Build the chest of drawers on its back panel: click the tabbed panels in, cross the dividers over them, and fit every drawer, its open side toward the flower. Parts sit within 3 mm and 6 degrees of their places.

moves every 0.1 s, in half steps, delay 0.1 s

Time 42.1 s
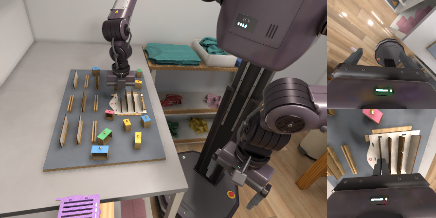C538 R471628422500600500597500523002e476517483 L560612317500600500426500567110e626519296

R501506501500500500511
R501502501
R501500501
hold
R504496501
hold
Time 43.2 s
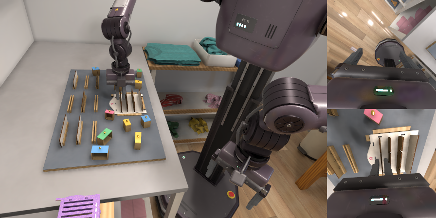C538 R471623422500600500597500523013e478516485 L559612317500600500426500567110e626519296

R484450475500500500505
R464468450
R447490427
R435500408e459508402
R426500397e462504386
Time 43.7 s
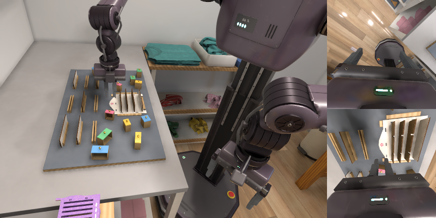C538 R459617406500600500597500523018e471516472 L560612317500600500426500567110e626519296

R423496391
R426498394
R429500399
R433504406
R447504427
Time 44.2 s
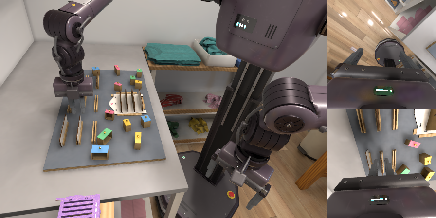C538 R437617377501600500597499523018e468520438 L560612317500600500426500567110e626519296

R463504451
R480502474
R493500493
hold
hold
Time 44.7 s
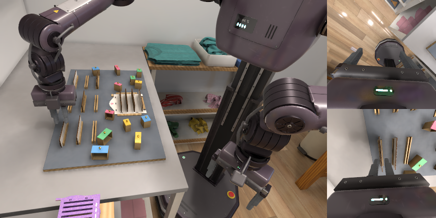C538 R432618369500600500597500523018e470521427 L560612317500600500426500567110e626519296

hold
hold
R504498501
hold
hold
hold
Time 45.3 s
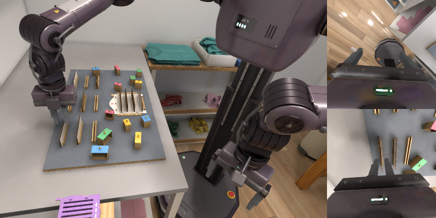C538 R432618369500600500597500523018e470521427 L560612317500600500426500567110e626519296

hold
R503506503
R502516504
R500530503
R500538503
R503534503
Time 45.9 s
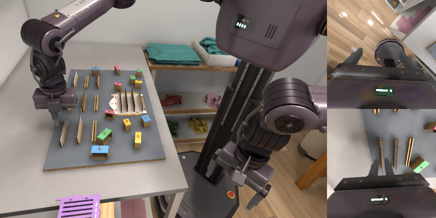C538 R431623369500600500597500523018e471525425 L560612317500600500426500567110e626519296

R503522500499500501482
R503510503
R503502503500500500500
hold
hold
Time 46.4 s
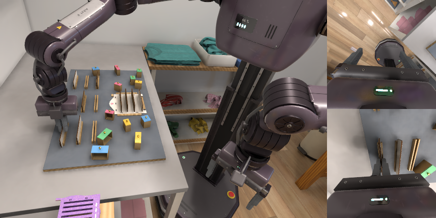C538 R431628369500600500597500523002e472527424 L560612317500600500426500567110e626519296

hold
hold
hold
R503472503
R503446503
R504430504e489460509
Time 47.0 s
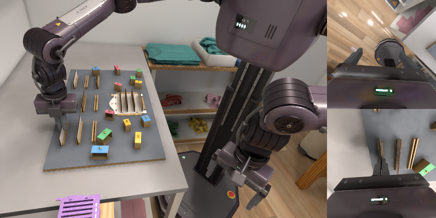C538 R431622369500600500597500523002e471523426 L560612317500600500426500567110e626519296

R506428505
R511452515
R522484530
R536496553
R551498578
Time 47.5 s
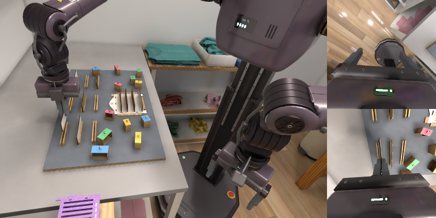C538 R436612376499600500597500523002e467517438 L560612317500600500426500567110e626519296

R565500598
R575498609
R578498612
R577500609
R573500599
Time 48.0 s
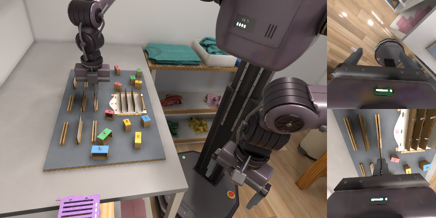C538 R453612402499600500597501523002e469516466 L560612317500600500426500567110e626519296

R565500587
R548506567
R532518542
R515538519
R506552505
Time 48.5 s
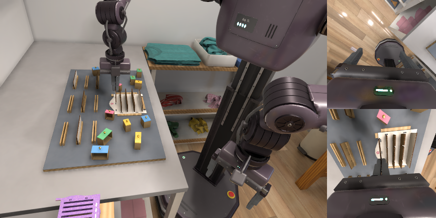C538 R466617421500600500597500523002e478515486 L560612317500600500426500567110e626519296

R501548501
R500532500
R503514500
R504502501
hold
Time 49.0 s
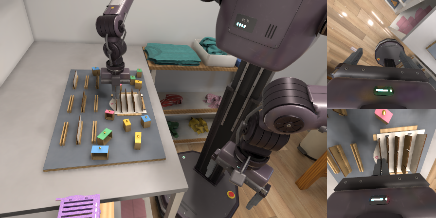C538 R466625421500600500597500523002e477517484 L560612317500600500426500567110e626519296

hold
hold
R500502500
R501504501e492494488
R503508500e494498489
R501512499
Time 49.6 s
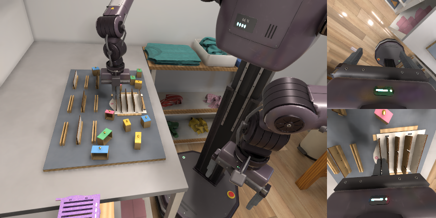C538 R466626421500600500597500523002e476516483 L560612317500600500426500567110e626519296

R503516503
R503514500
R503514500
R504516501
hold
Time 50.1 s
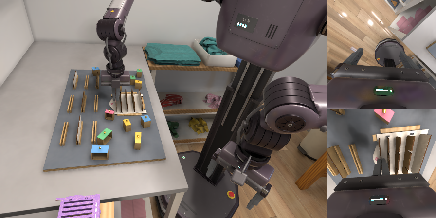C538 R466628421499600500597501523002e476517482 L560612317500600500426500567110e626519296

hold
hold
hold
R504508501500500500511
R504502501
R504500501
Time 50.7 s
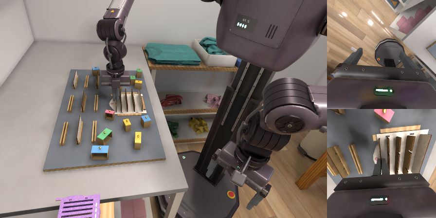C538 R466628421499600500597500523002e476517482 L560612317500600500426500567110e626519296

hold
hold
hold
hold
hold
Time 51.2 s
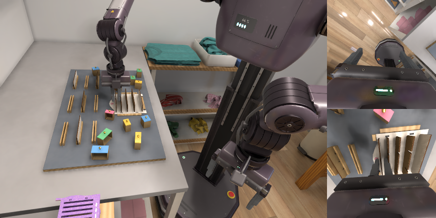C538 R466628421500600500597500523013e476517482 L560612317500600500426500567110e626519296

R500476500
R500452497
R496444486
R491450471500500500505
R478470443
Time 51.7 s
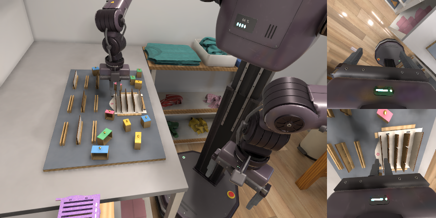C538 R465619419499600500597501523013e477515484 L560612317500600500426500567110e626519296

R465490416
R455498394e460506392
R452500382
R450500381
R455502385
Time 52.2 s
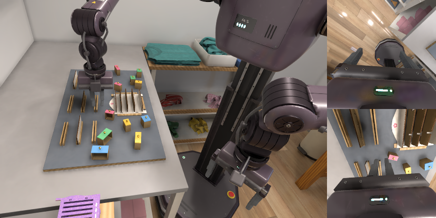C538 R453617392500600500597500523018e468517461 L559612317500600500426500567110e626519296

R463502403
R472504427
R482502457
R492500482
R498500496
